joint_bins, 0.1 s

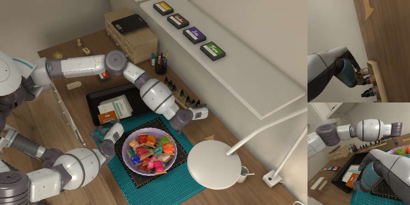R joints 155 29 -135 115 -143 -24 -56, 561 134 168, -64 57 -52, 67 75 0, 27, tips 21 25 153, 22 91 154, 9 54 93. L joints 131 27 -124 60 37 -80 38, 995 460 72, -16 90 -40, -98 -17 0, 11, tips 22 -35 153, 23 -77 155, 9 -55 84. Torso joints 281. Camera 1001 -659 1359, -16 64 -76, 97 24 0

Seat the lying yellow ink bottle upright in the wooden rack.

128 128 128 128 128 128 128 58 128 128 128 128 128 128 128 128 128 127 128 129 128 128 129 129 0 128 128 128 128 128 128 128 128 128 128
